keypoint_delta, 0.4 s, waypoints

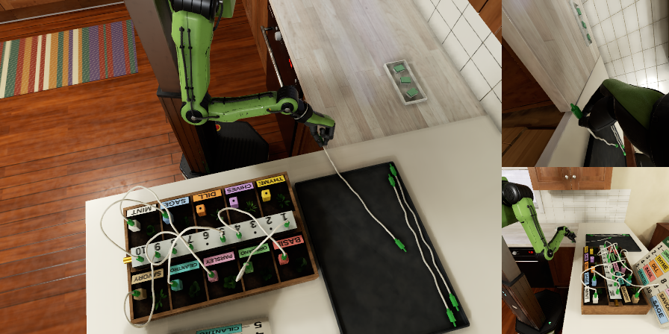R 223 977 555, 18 85 -49, 96 -4 27, 0, tips 15 39 125, 17 55 126, 7 45 63, -10 43 56. Base. Camera 1934, -2 90 43, 100 2 0

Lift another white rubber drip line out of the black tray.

R441527535503506512502506514t501512496i501487495m500500501r500500500 B500500500
